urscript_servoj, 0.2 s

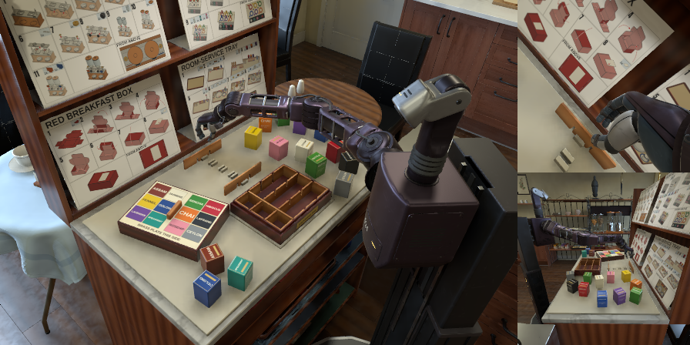R joints 52 72 -51 60 62 -46 27, 516 -604 121, 9 -5 -99, 82 -57 10, 18, tips 12 24 104, 20 55 105, 6 55 105, -8 34 55, -18 33 50. Torso joints 739. Base. Camera 447 640 994, -7 -77 -64, -100 7 3
servoj([0.8992, 1.2647, -0.8934, 1.0482, 1.0878, -0.8003, 0.4642])
rq_move(197)
set_thumb([0.012, 0.024, 0.104])
set_index([0.020, 0.055, 0.105])
set_middle([0.006, 0.055, 0.105])
set_ring([-0.008, 0.034, 0.055])
set_little([-0.018, 0.033, 0.050])
set_torso([0.739])
set_base([0.000, 0.000, 0.0000])

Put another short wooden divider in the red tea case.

servoj([0.9530, 1.1478, -0.8992, 0.8782, 0.9148, -0.8155, 0.6049])
rq_move(198)
set_index([0.021, 0.055, 0.106])
set_ring([-0.008, 0.034, 0.056])
set_little([-0.018, 0.033, 0.049])
